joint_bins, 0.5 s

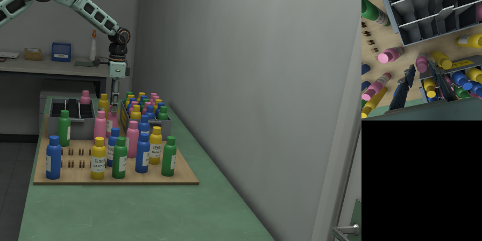R joints -2 45 22 80 -18 58 28, 586 167 147, -1 0 -100, -1 100 0, 44. Torso joints 407. Base. Camera 425 -1547 609, 24 93 -28, 97 -22 11

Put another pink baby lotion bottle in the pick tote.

128 128 128 128 128 128 128 2 128 128 128 128
